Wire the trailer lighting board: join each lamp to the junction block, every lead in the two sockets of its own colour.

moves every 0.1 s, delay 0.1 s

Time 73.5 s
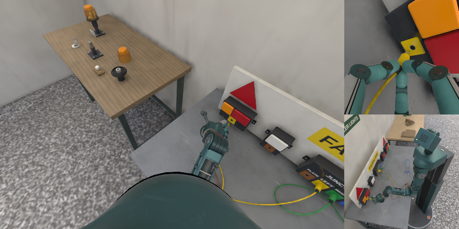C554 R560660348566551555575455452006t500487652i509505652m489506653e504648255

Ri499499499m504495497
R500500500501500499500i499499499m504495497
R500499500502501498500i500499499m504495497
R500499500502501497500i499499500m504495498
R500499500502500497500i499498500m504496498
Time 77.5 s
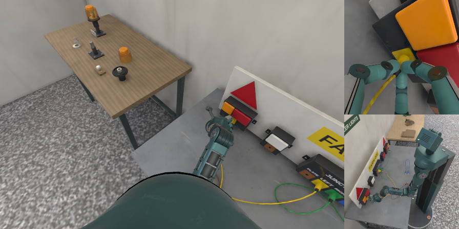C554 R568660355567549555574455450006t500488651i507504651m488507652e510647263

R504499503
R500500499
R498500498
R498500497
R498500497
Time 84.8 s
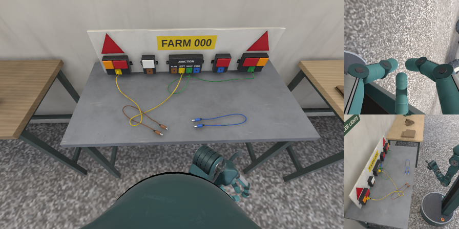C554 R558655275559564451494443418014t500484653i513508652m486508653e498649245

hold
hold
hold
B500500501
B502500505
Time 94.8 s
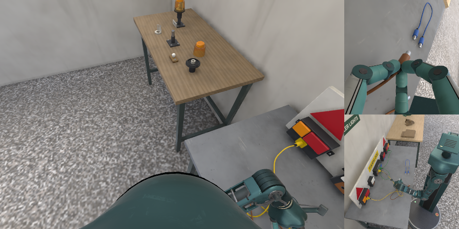C554 R594656238529553420428457446005t500489653i508504651m489506653e512648251

R537502523499461499500
R537502524499461499500
R537501526499462499500
R537501528499462499500
R538501529500462499500
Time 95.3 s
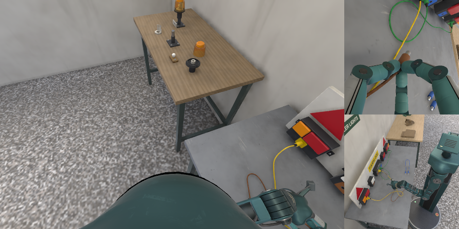C554 R615657252574550456478456413005t500489653i507504651m489506653e509649248

R539501530500462499500
R540501530500462498500
R540501530500462498500
R538502526501467499500
R533503521501475499500
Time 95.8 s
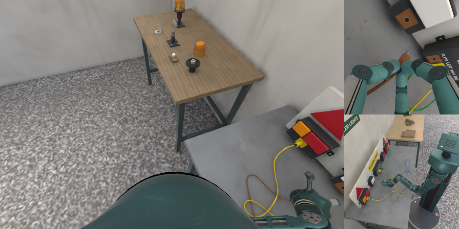C554 R635658269587548512536455418005t500489653i507504651m489506653e526645246

R524504514500483499500
R516504509500490500500
R508502504
R502500501500499500500
hold
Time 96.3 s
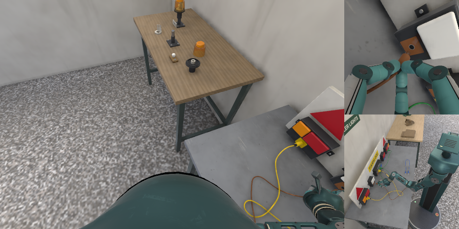C554 R645660275582547531553456427005t500489653i507504651m489506653e542638245

R500500500
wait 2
R502500502500500499500
R505500503501500498500
R506500503501500498500
R505500502500500498500
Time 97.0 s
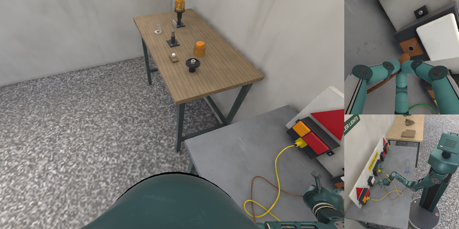C554 R646660276583546531552455427005t500489653i507504651m489506653e542637245

R504500502
R503501502
R503500502
R503500501
R504499501
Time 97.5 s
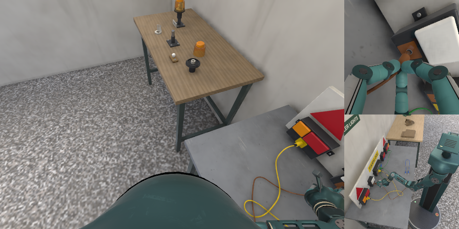C554 R648660277584545531551455427005t500489653i507504651m489506653e544637246

R505500502
R505500502
R505500502
hold
hold
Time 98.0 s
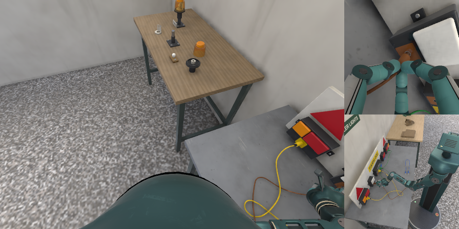C554 R650660277584545531551455427004t500489653i507504651m489506653e546635246

hold
hold
R504499502
R507499503
R510499504
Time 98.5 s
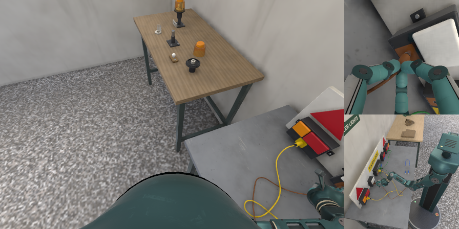C554 R651660278584545531551455427004t500489653i507504651m489506653e547635246

R512499504
R514499505
R515499506
R515498505
R518498506
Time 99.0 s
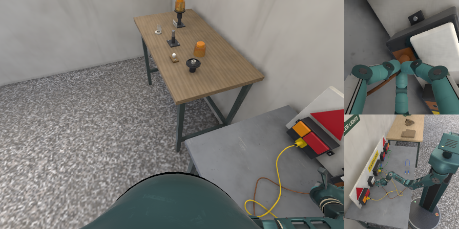C554 R654660279583546531552455427004t500489652i506504650m489506653e550633247

R518499506
hold
R514499505
R510499503
R504500501
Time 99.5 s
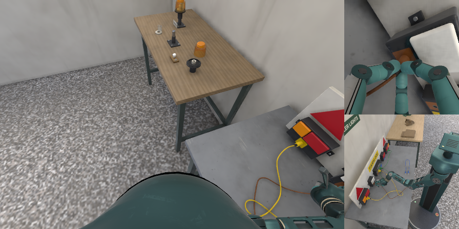C554 R655660279583546531552455427004t500489652i506504650m489507652e552632247

R499500499
R497501498
R496501498
R496501498
hold
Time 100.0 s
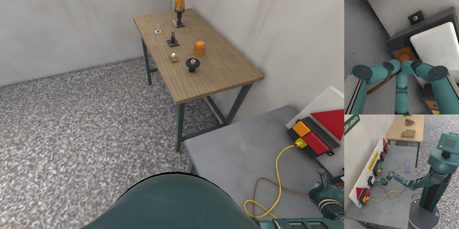C554 R652660278584544531551454427005t500489653i507504651m489506653e547634246

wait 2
Rt500504499m505497498
Rt500500499i503502500m501499498
Rt500495499i507504501m497502499
Rt500494500i508505502m496502500
R499500500t500494500m495503500
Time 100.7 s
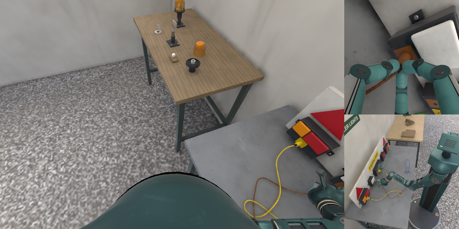C554 R651660278584545531551454427010t500486652i510506651m488507652e547635246

Rt500497500m497502500
Rt500499500m499501500
R499499500
R497497499t500501500
R494495498
R492492497t500502499i498499499m502499499
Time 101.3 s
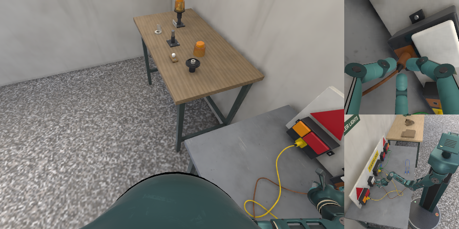C554 R650659278584544531551454427018t500482652i514508652m485509653e545635246

R490489496t500503499i495497498m505497498
R492490497t500501500i498499499m502499499
R496495499t500502500i497498499m503498499
R499499500t500499501i502501501m499501501
hold
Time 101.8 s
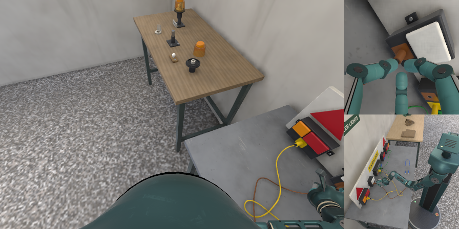C554 R647655276584544531551454427012t500485652i511507651m488507651e543637245

hold
R492498498500506500500
R483496495500513501500
R469501490500525502500
R458506483500537502500
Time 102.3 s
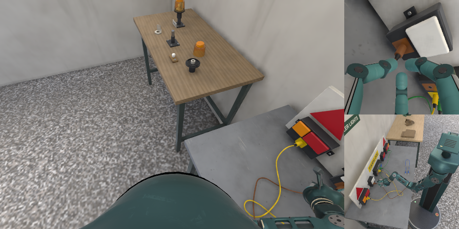C554 R642654275587545520542455421014t500484653i513508652m487508652e539639246

R450507476500544502500
R447504471500546502500
R446501469501547502500
R444499469502548501500
R441498471502550501500
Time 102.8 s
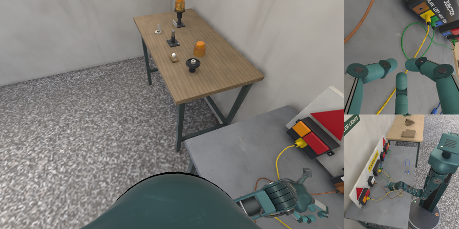C554 R616657259574549454475456414014t500484653i513508652m487508652e514648250

R438498475502552502500
R437498483502553502500
R440501489502552501500
R448508494502547501500
R458515497502539501500
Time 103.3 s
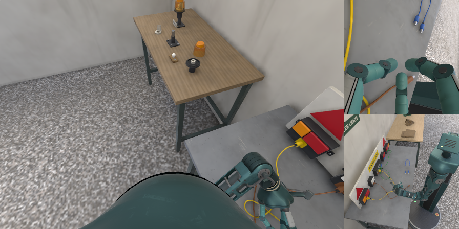C554 R580657247504554416414459470014t500484653i513508652m487508652e514647256

R472517497501528501500
R483516496500517501500
R492510497500508501500
hold
hold
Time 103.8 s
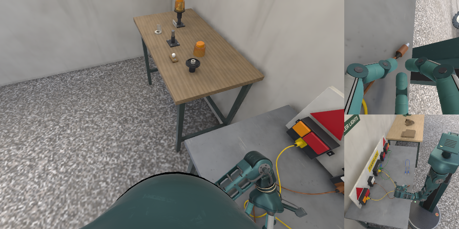C554 R570664246480554419409458495014t500484653i513508652m487508652e515647257

hold
R499503494500501500500
R498507488
R496510483500502500500
R496512482500503500500
R496512484
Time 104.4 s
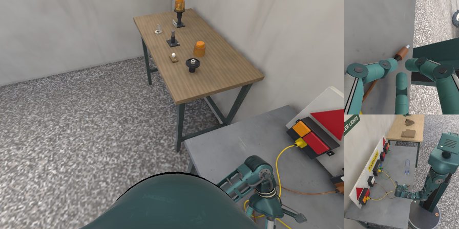C554 R569667241478554419409458497014t500484653i513508652m487508652e512648254

R497512487
R498509491
R498506494t500503500i498499500m502499500
R499503496t500505500i497498500m504498500
R499502497t500505500i496498500
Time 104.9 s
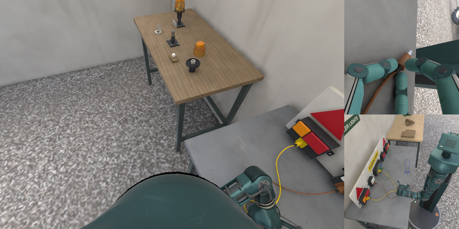C554 R568671236476554419409458498013t500485652i513507652m487508652e510648251

R499502498t500499500i496498500m499500500
R499503498i496498500
Rt500502499i499499499m502499499
R500504499t500504499i497498498m504497499
hold
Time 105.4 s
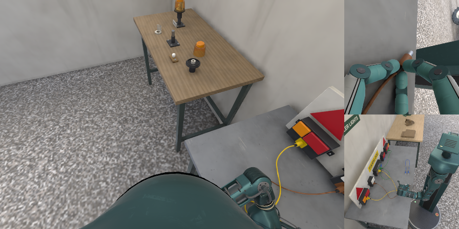C554 R568672235477554419409458498007t500488652i510506652m489506652e509648251

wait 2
R499503499
R499502499
R500501499
hold
R499500499
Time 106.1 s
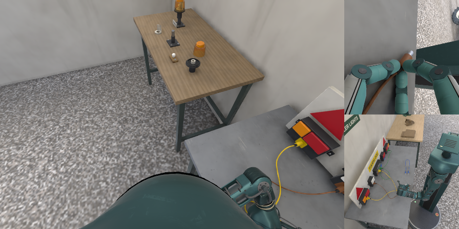C554 R568671235477554419409458498007t500488652i510506652m489506652e509648251

R499499499
R500497499
R500496499
R500493500
R500489500
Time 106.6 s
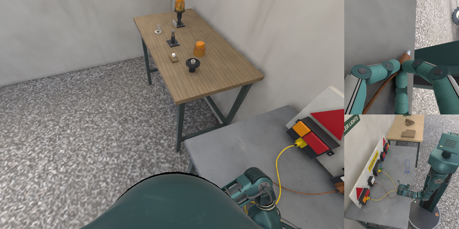C554 R568670235477554419409458498006t500488652i508505652m489506653e509648251

R500484501
R500481500
R500483500
R500487500
R500493500t500504498i499500499m505497497
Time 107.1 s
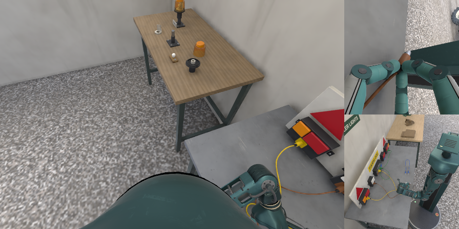C554 R568662235477555420409458498006t500488652i508505652m489506653e511648252

R500497500
hold
hold
R505493499500496501500
R512487497500490501500
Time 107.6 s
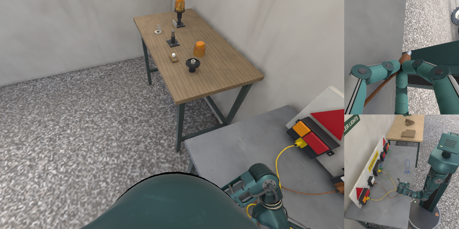C554 R568661235477554419409458498006t500488652i508505651m489506652e512648252

R524483493500480502500
R535484490499471503500
R546489489499465504500
R553496490498462504500
R557501492497460504500i499500500m504496498
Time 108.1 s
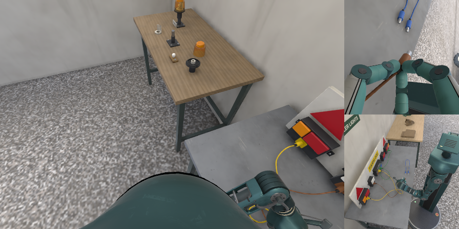C554 R586654230512553416422453459006t500488652i509505651m489506652e512648251

R558505495497459504500m504496497
R557505499497459503500m504496497
R556505503497460502500m504496498
R555503506496461502500m504496498
R554502508496461501500m504496498
